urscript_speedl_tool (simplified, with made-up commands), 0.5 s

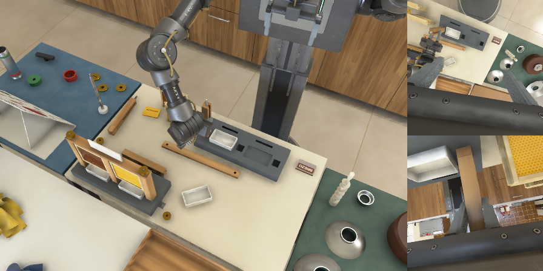R -1 1071 838, 39 57 72, -88 0 47, 26. L 225 631 779, 0 100 0, 93 0 -36, 110. Base. Camera 1210, -1 82 58, 100 1 0

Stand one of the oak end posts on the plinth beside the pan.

right: speedl(in_tool([0.020, 0.000, 0.013, 0.00, 0.00, 0.00]), a=5)
right: rq_move(254)
left: speedl(in_tool([0.000, 0.000, 0.000, 0.00, 0.00, 0.00]), a=5)
left: rq_move(0)
set_base([0.000, 0.000, 0.000])
